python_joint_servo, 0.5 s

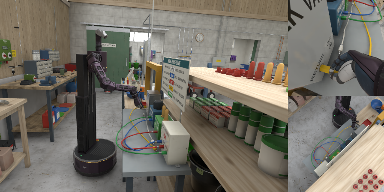R joints 39 28 -57 74 23 -61 137, 593 -140 909, 43 53 -73, 25 -84 -47, 13, tips 12 26 104, 20 52 105, 4 52 105, -8 34 53, -18 33 49. Torso joints 837. Base. Camera 948 -1740 1431, -20 95 -24, 97 22 6
arm.servo_j([0.687, 0.483, -0.998, 1.284, 0.404, -1.068, 2.382])
arm.gripper.move(0.013)
arm.move_thumb(0.012, 0.026, 0.104)
arm.move_index(0.020, 0.052, 0.105)
arm.move_middle(0.004, 0.052, 0.105)
arm.move_ring(-0.008, 0.034, 0.053)
arm.move_little(-0.018, 0.033, 0.049)
torso.move(0.837)
base.move(0.000, 0.000, 0.000)

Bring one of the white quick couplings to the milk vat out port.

arm.servo_j([0.686, 0.485, -0.997, 1.282, 0.406, -1.065, 2.381])
arm.gripper.move(0.027)
arm.move_thumb(0.013, 0.019, 0.104)
arm.move_index(0.020, 0.059, 0.105)
arm.move_middle(0.006, 0.059, 0.105)
arm.move_ring(-0.008, 0.034, 0.055)
arm.move_little(-0.018, 0.033, 0.050)
base.move(0.000, 0.000, -0.001)
